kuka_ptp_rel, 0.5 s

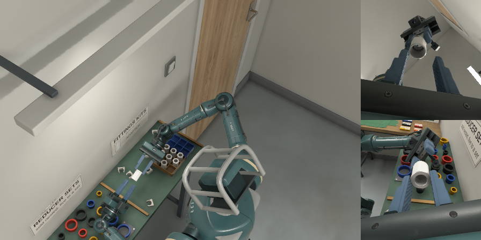R joints 110 46 -131 106 11 34 51, 444 -49 223, 0 93 -37, 94 13 32, 30. L joints 15 4 -4 89 -67 82 -140, 445 30 200, -1 -94 34, 47 29 83, 42. Torso joints 477. Base. Camera -112 683 1764, 29 -55 -78, -83 -55 8

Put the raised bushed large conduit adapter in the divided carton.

R: PTP_REL {A1 9.04, A2 1.12, A3 -6.51, A4 1.86, A5 -27.86, A6 4.49, A7 18.29}
R: GRIP(19.1)
L: PTP_REL {A1 -0.06, A2 -0.04, A3 -0.06, A4 0.23, A5 -0.07, A6 -0.13, A7 0.13}
